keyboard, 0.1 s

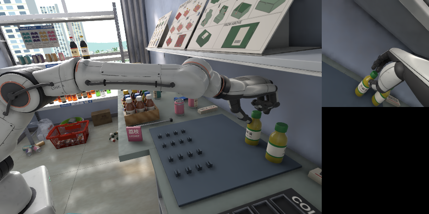R 302 251 478, 48 87 13, 84 -49 22, 41, tips 22 36 176, 34 98 178, 9 97 178, -14 57 93, -31 56 84. Base. Camera 1219, -3 39 92, 100 8 0

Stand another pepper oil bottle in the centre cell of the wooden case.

> f1
